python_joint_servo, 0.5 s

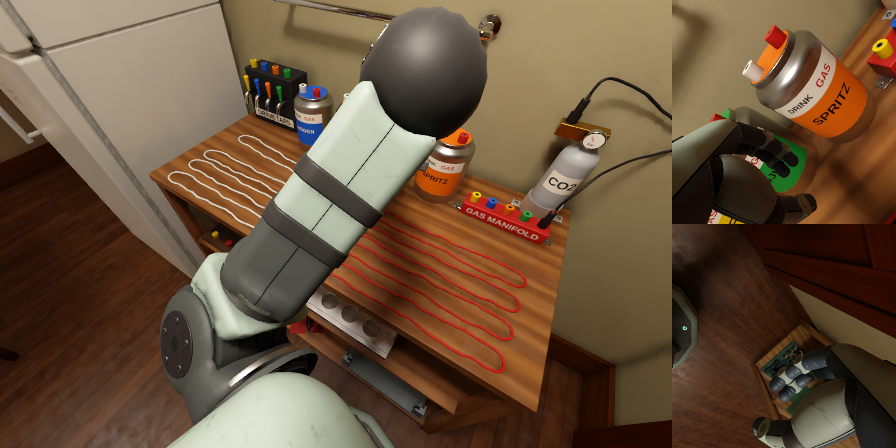R joints 163 0 -67 122 27 -69 -13, 109 -430 253, -49 69 -53, -21 -68 -70, 26, tips 13 20 104, 20 58 105, 5 59 105, -8 34 56. L joints 138 -8 -41 104 -28 4 10, 559 388 149, 8 8 -99, -95 -29 -10, 26, tips 13 -20 105, 20 -59 105, 6 -58 105, -8 -34 55. Torso joints 593. Base. Head 52 50. Camera 102 60 582, 40 50 -77, 78 -62 0
right.servo_j([2.844, -0.004, -1.161, 2.132, 0.472, -1.208, -0.231])
right.gripper.move(0.026)
right.move_thumb(0.013, 0.020, 0.104)
right.move_index(0.020, 0.058, 0.105)
right.move_middle(0.005, 0.059, 0.105)
right.move_ring(-0.008, 0.034, 0.056)
left.servo_j([2.407, -0.133, -0.714, 1.816, -0.481, 0.069, 0.178])
left.gripper.move(0.026)
left.move_thumb(0.013, -0.020, 0.105)
left.move_index(0.020, -0.059, 0.105)
left.move_middle(0.006, -0.058, 0.105)
left.move_ring(-0.008, -0.034, 0.055)
torso.move(0.593)
base.move(0.000, 0.000, 0.000)
head.move(0.900, 0.873)

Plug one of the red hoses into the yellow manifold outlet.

right.servo_j([2.845, -0.004, -1.161, 2.132, 0.472, -1.208, -0.230])
right.move_middle(0.005, 0.059, 0.106)
right.move_ring(-0.008, 0.034, 0.055)
left.servo_j([2.406, -0.134, -0.714, 1.815, -0.481, 0.069, 0.179])
left.move_middle(0.005, -0.058, 0.105)
base.move(0.002, -0.002, 0.043)
